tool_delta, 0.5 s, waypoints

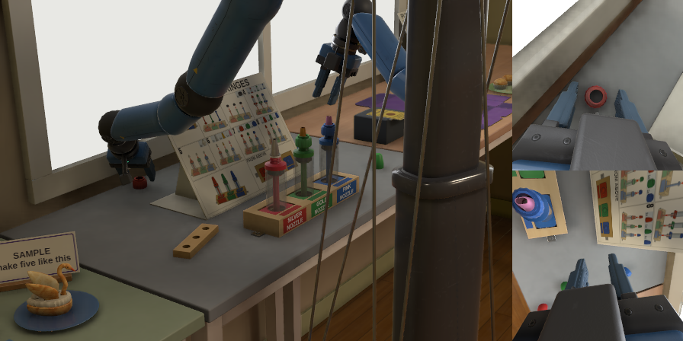R 155 477 1932, -35 93 8, -79 -34 51, 34. L -318 659 1908, 9 75 66, 99 0 -14, 58. Base. Camera 1554, -1 33 95, 100 3 0

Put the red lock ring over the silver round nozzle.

R500500500 L491500511500499500460 B500500500
